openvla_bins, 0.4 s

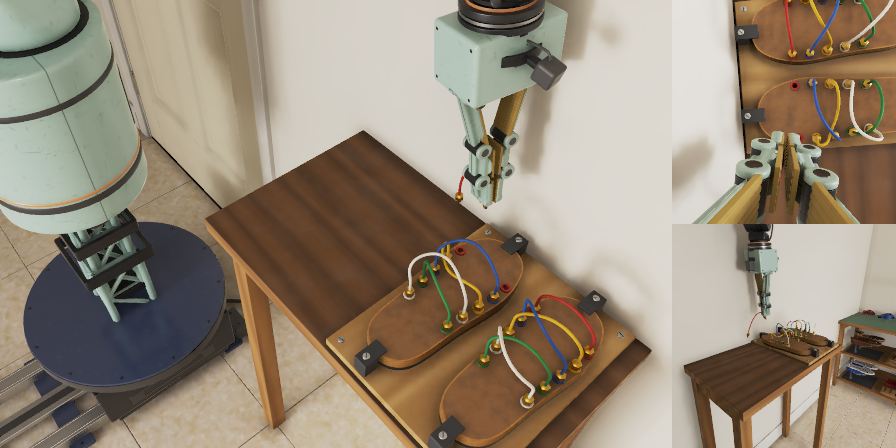R 201 -52 832, 11 71 69, -89 38 -26, 2. Base. Camera 760, 0 -66 -75

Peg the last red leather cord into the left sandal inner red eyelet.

139 161 135 168 129 166 0 128 128 128
